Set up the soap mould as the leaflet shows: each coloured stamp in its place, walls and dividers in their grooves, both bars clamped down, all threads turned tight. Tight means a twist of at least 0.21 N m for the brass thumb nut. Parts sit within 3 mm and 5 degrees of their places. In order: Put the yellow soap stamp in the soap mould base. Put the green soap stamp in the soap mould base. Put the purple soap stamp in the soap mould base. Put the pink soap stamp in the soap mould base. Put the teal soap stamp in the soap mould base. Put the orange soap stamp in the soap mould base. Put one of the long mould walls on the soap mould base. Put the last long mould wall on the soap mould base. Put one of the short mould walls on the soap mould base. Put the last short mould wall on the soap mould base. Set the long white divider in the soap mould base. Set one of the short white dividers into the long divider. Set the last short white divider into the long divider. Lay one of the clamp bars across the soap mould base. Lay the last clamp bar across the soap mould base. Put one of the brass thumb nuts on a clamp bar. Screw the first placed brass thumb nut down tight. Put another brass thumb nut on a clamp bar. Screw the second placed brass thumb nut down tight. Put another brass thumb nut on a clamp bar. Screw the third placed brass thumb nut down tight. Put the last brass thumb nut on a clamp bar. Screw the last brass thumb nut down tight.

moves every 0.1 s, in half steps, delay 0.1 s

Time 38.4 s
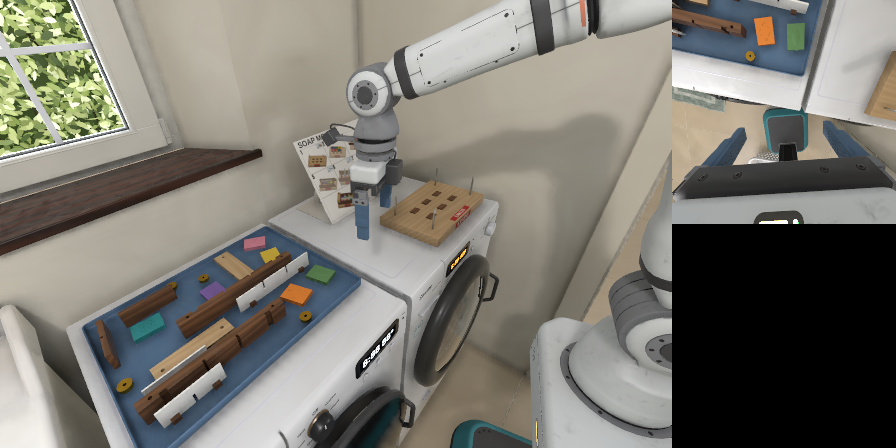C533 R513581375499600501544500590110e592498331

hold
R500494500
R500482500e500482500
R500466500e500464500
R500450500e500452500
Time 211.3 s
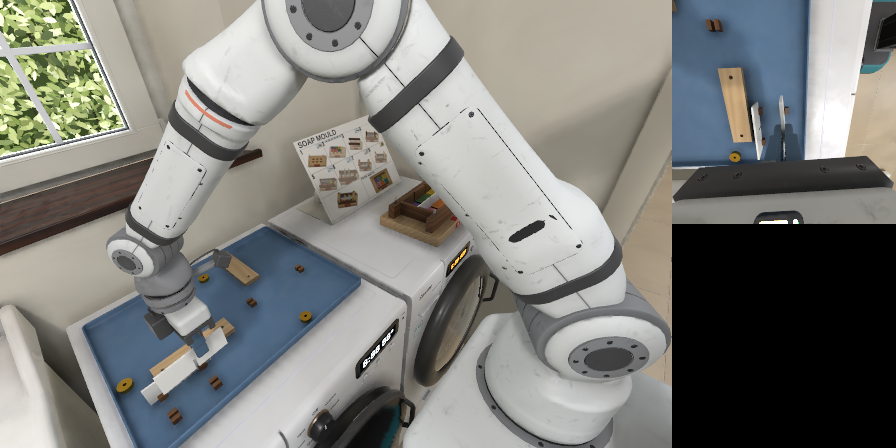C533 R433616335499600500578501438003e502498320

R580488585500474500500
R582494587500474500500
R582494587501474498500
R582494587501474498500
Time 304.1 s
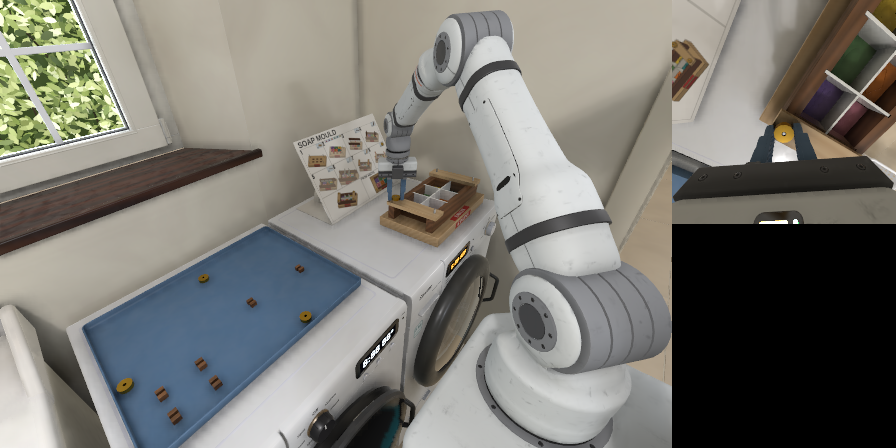C533 R540620466500600500598500479026e552513387

R500498497500618497500
R500498497498618499500
R498498499500618500500
R498498499500618500500
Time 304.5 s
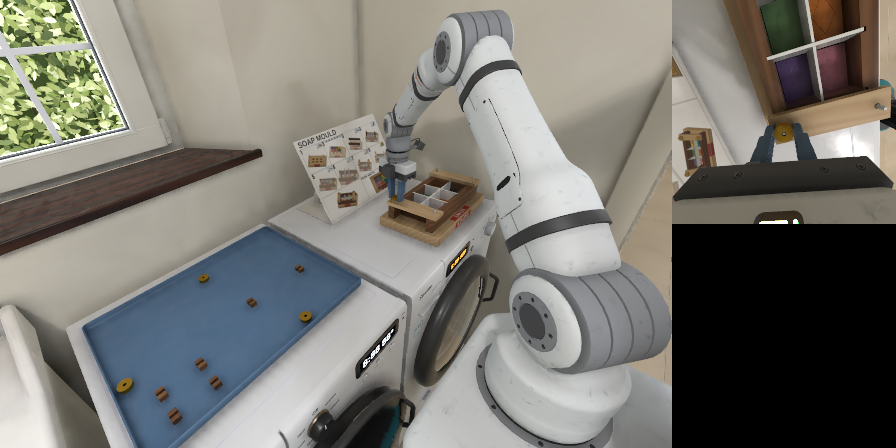C533 R540620466500600500551500414026e552513387

R498498499500620500500
R498498499498620499500
R498498499498596499500
R501498498500552500500
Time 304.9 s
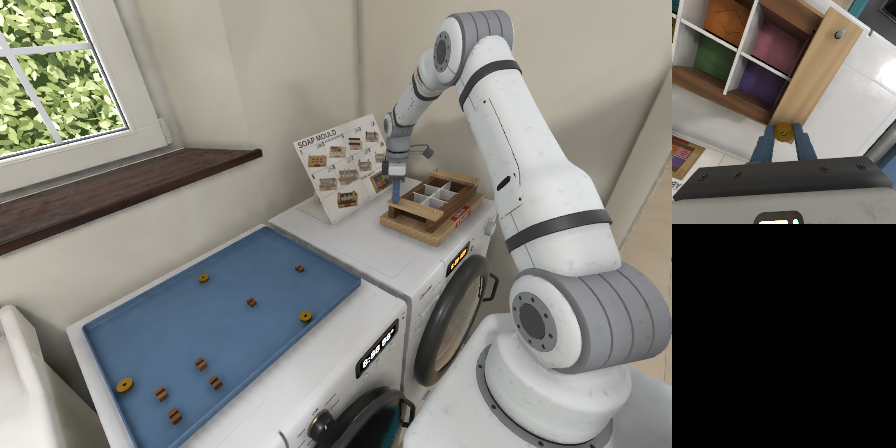C533 R540620466500600500472500404027e552513387

hold
hold
R501498498498500499510
R501498498498500499507
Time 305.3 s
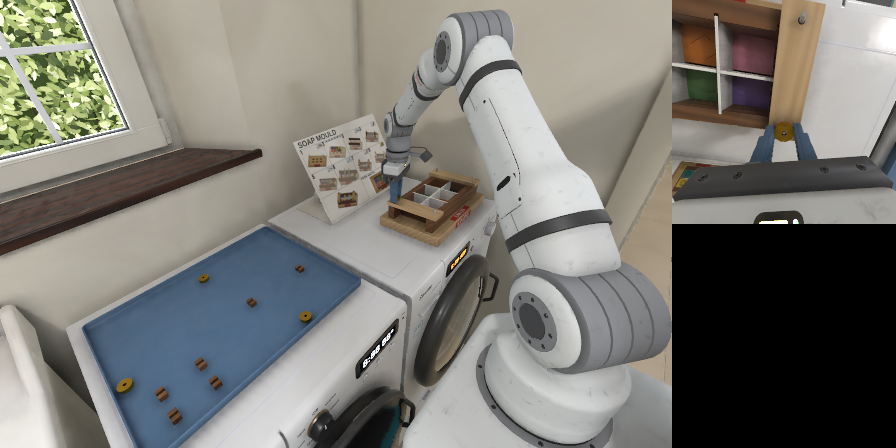C533 R540620466500600500451500413027e552513387

hold
hold
R500500500500492500500
R500500500500456500500
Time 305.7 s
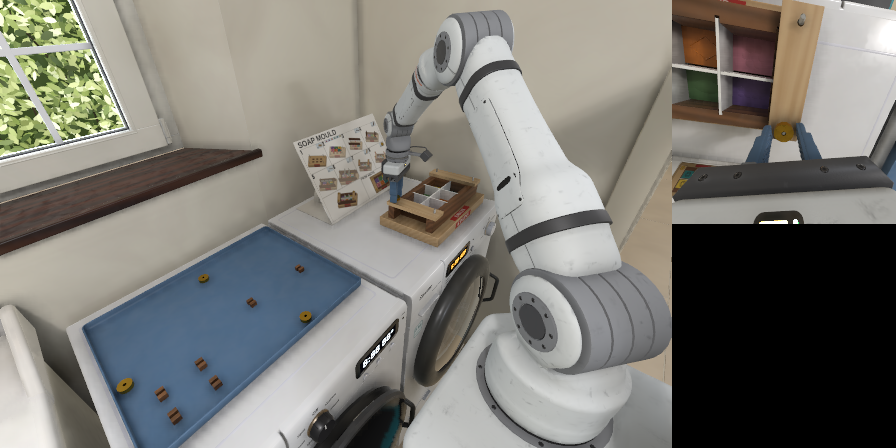C533 R540619466500600500451500413034e552513387

R500500500502416501500
R500500500502392501500
R500500500500388500500
R500500500499388502500
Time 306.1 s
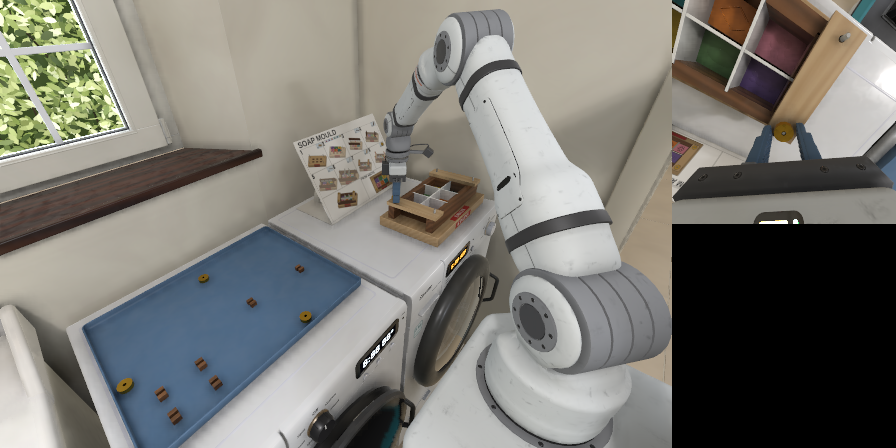C533 R540620466500600500497500400034e552513387

R500500500499388502500
R500500500499388502500
R500498500500394500500
R500500500500430500500
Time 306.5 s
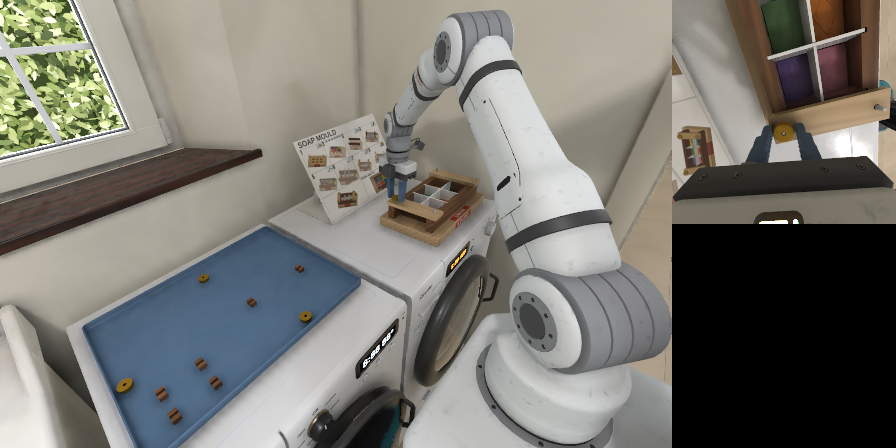C533 R540620466500600500568500427034e552513387

hold
hold
R500498500500500500466
hold
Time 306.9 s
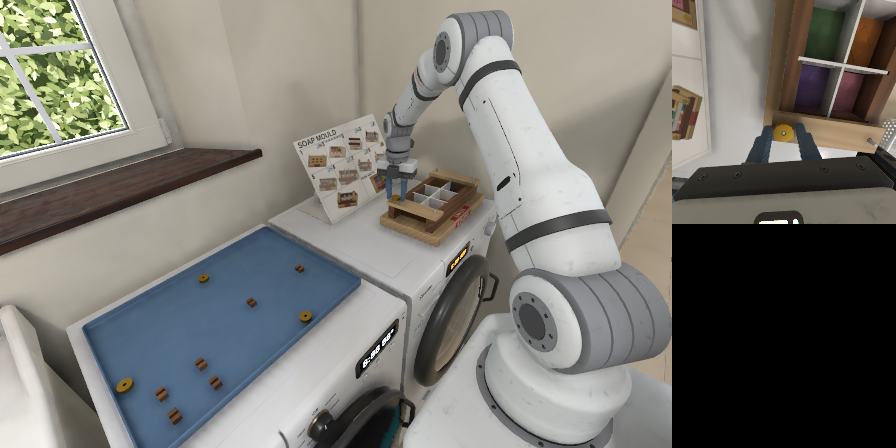C533 R540620466500600500587500451034e552513387

hold
hold
R500500500500508500500
R500500500500544500500
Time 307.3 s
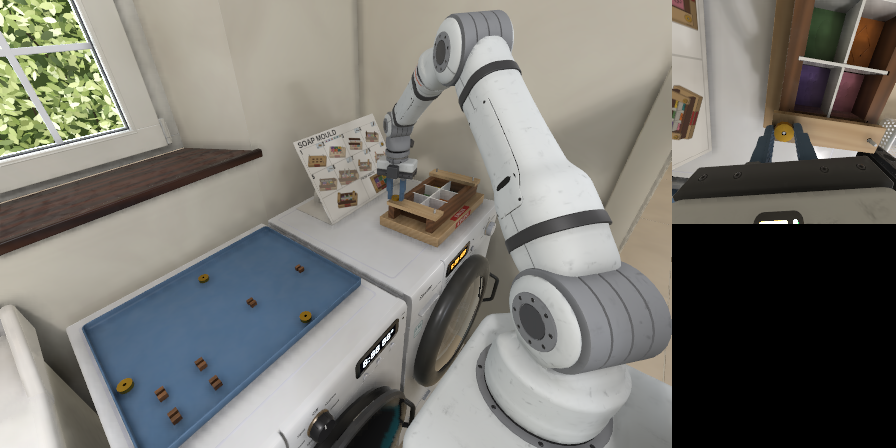C533 R540620466500600500587500452027e552513387

R500500500500584500500
R500500500500608500500
R500500500501606498500
R500500500501570498500
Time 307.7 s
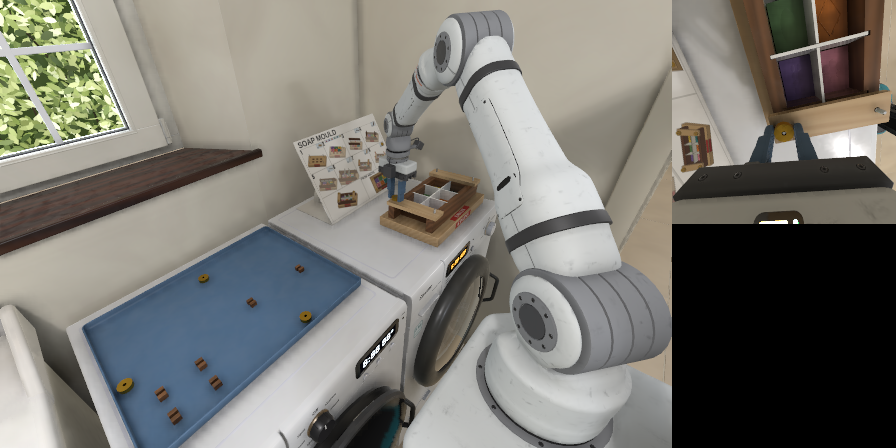C533 R540620466500600500556500417028e552513387

R498500499500530500500
hold
hold
R500500500498530499500
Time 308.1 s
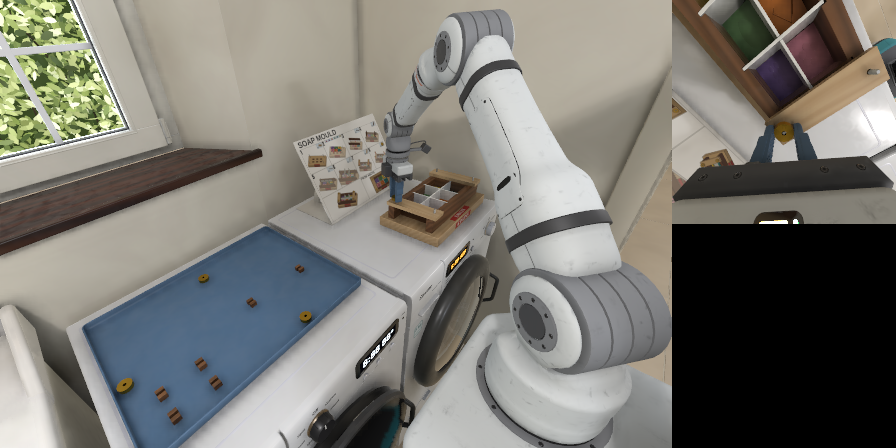C533 R540620466500600500527500404027e552513387

R500500500498558499500
R500500500500574500500
R501500498501570498500
R501498498501548498500
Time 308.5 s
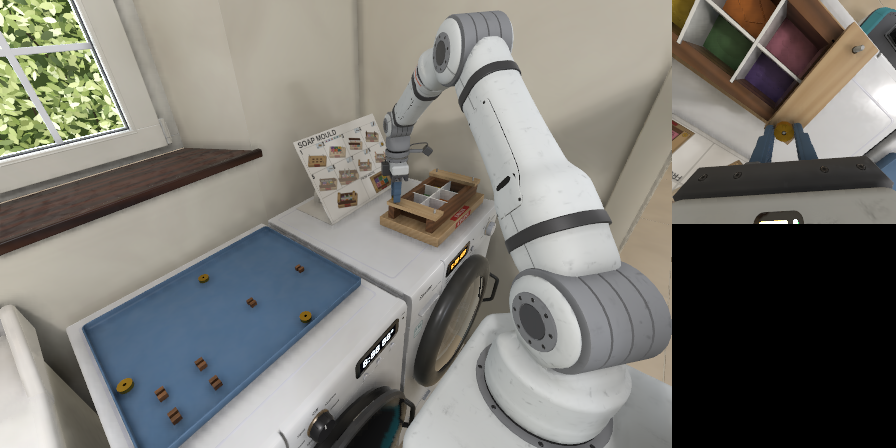C533 R540620466500600500496500400027e552513387

hold
hold
hold
R500498500500500500510
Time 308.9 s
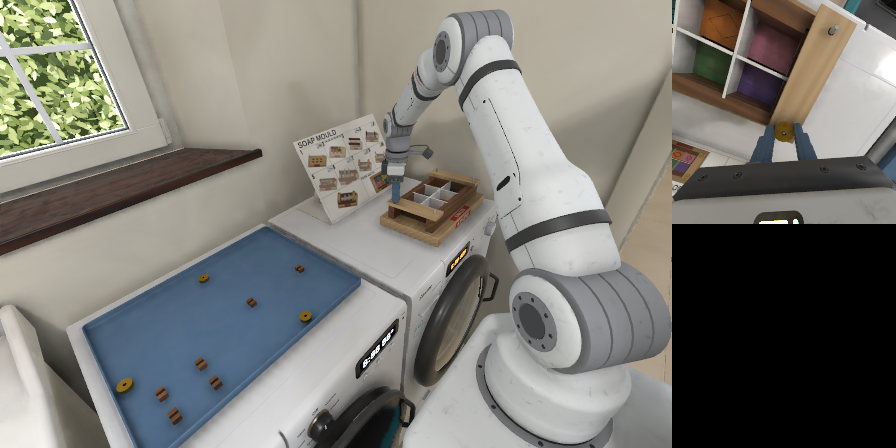C533 R540620466500600500476500403027e552513387

R500498500500500500509
hold
hold
hold
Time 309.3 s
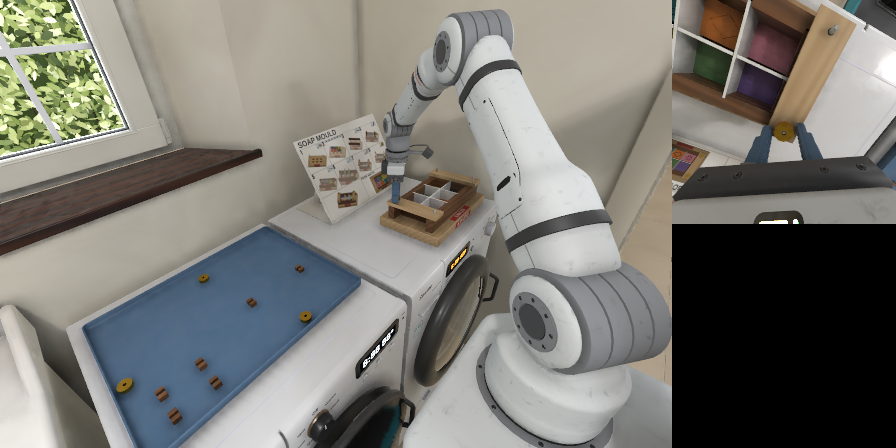C533 R540619466500600500476500403036e552513387

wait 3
R498482499
R494462495500498500504
R472446487500492500500
R445450476499482502500
R417472466499474502500
